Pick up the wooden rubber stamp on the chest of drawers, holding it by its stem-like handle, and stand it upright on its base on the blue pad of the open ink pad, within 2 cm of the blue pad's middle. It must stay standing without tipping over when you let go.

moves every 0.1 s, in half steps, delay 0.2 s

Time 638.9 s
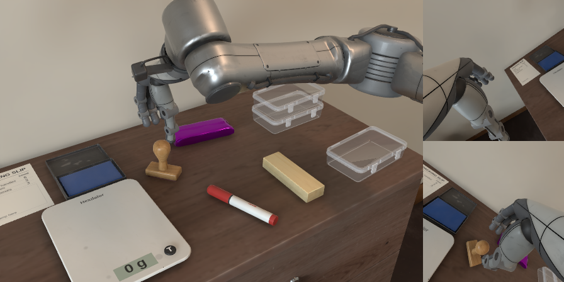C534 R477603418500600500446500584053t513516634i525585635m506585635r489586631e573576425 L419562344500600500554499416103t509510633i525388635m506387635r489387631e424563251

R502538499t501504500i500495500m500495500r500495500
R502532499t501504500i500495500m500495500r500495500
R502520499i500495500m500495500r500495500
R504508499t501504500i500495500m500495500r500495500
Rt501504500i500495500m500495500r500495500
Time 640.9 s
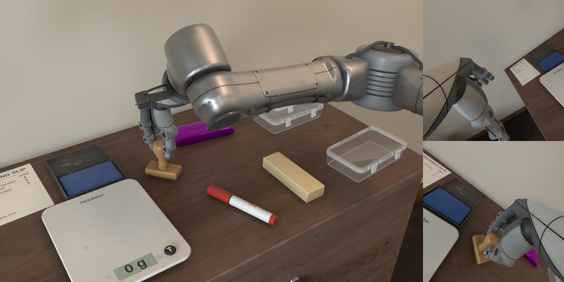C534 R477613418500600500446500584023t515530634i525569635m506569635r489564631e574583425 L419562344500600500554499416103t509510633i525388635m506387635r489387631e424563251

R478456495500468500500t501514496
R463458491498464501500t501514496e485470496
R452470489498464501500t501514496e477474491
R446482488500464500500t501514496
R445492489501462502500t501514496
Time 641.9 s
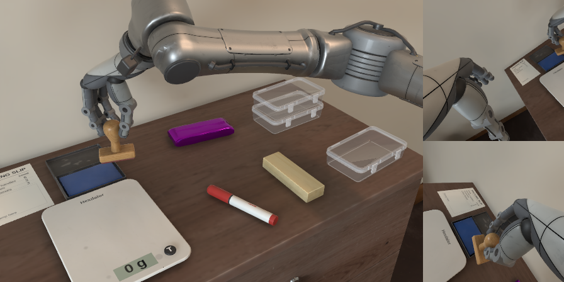C534 R456601414501600500409501541023t515530634i525569635m506569635r489564631e564574421 L419562344500600499554499416103t509510633i525388635m506387635r489387631e424563251

R471512493499470503500t500514496
R485514496499476503500t500514496
R494510499t500514496
R502502499501496502500t500514496
Rt500514496
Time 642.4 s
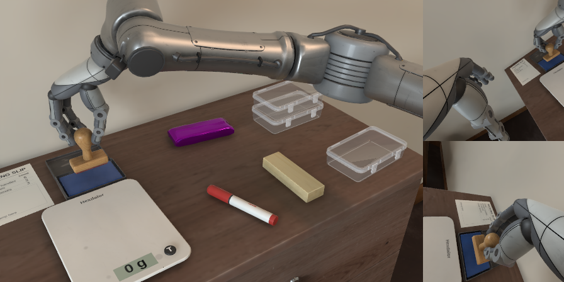C534 R445604412500600500401500513023t515530634i525569635m506569635r489564631e556574416 L419562343500600500554499416103t509510633i525388635m506387635r489387631e424563251

Rt500514496
R502500499t500514496
R502508499t500514496
R504516499t500514496
R504520499t500514496
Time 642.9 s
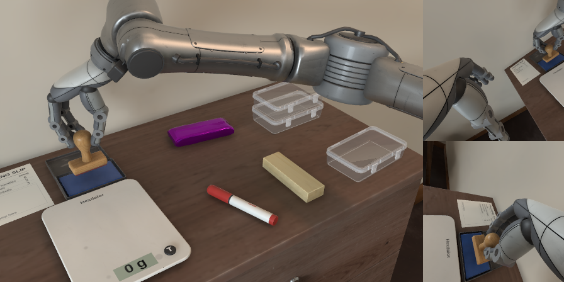C534 R445605412500600500401500511023t515530634i525569635m506569635r489564631e556575416 L419562343500600500554499416103t509510633i525388635m506387635r489387631e424563251

R503518501t500514496
R503514498t500514496
R503508498t500514496
Rt500514496
Rt500514497
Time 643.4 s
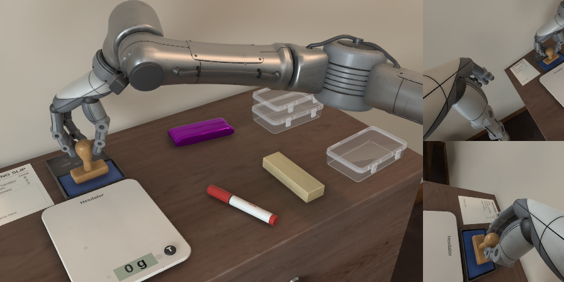C534 R445610412500600500401500512023t515530633i525568635m506569635r489564631e557578416 L419562344500600500554499416103t509510633i525388635m506387635r489387631e424563251

Rt500514497
Rt500514497
Rt500511497i499494498m500496499
Rt500504499i500498499m500499499
Rt500499500i500501500m500501500
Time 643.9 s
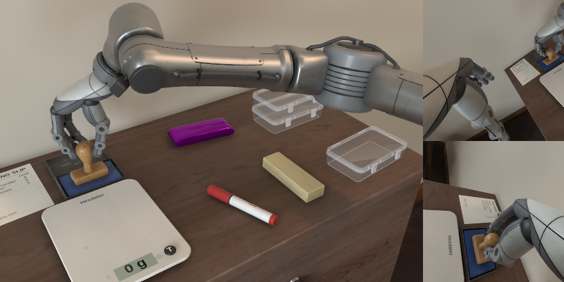C534 R445610412500600500401500512024t515529634i526569635m507569635r489564631e557578416 L419562344500600500554499416103t509510633i525388635m506387635r489387631e424563251

R502496499r500501500
Rt500499500i500501500m500501500r500502500
Rm500501500r500502500
R504494499t500497500i500503500m500503500r500504500
R504482499t499494500i500507500m500507500r500508500
R504466499t499491500i500510500m500510500r500514500e493476497
R504448499t498490500i499511500m500511500e493462497
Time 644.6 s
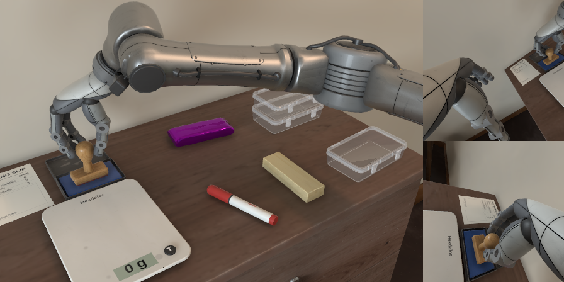C534 R445610412500600500401500512030t515526634i526572635m507573635r489567631e557578416 L419562344500600500554499416103t509510633i525388635m506387635r489387631e424563251

R507432500t498490500i499511500m500511500r500513500
R522426507t498489500i500511500m500511500r500514500
R540426517t498489500i500511500m500511500r500515500
R560440525t498490500i500510500m500510500r500512500
R570456530t499495500
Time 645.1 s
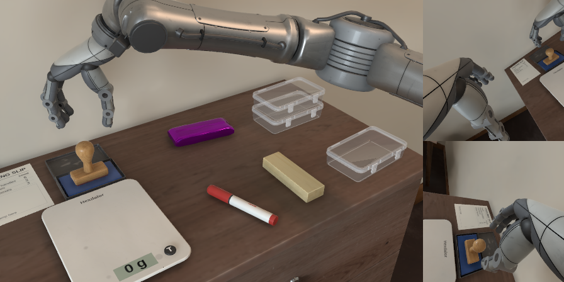C534 R446596412500600501401500512060t512512634i525588635m507589635r489587632e557569416 L419562343501600500554499416103t509510633i525388635m506387635r489387631e424563251

R566468528
R552478521
R528488510
hold
R503498501
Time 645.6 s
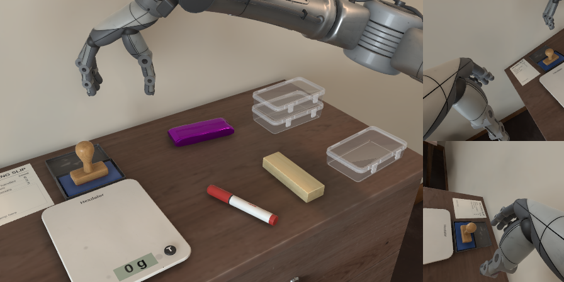C534 R463584420499600500401499512079t511503634i525598635m507598635r489599632e570565424 L419562344500600500554499416103t509510633i525388635m506387635r489387631e424563251

hold
hold
hold
hold
hold
